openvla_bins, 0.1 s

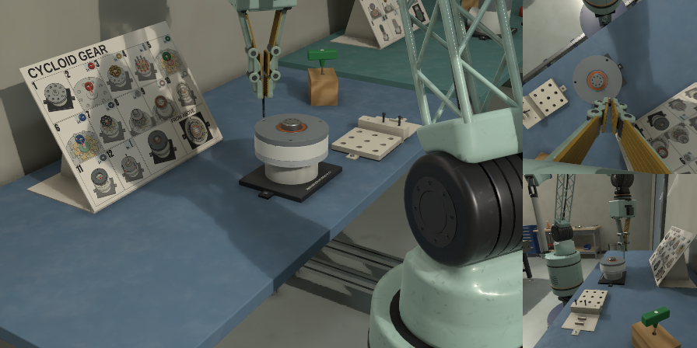R 4 -179 1424, 1 90 44, -97 12 -22, 7. Base. Camera 653, -2 -90 -44

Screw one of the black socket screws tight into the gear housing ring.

128 132 131 128 128 128 0 128 128 128
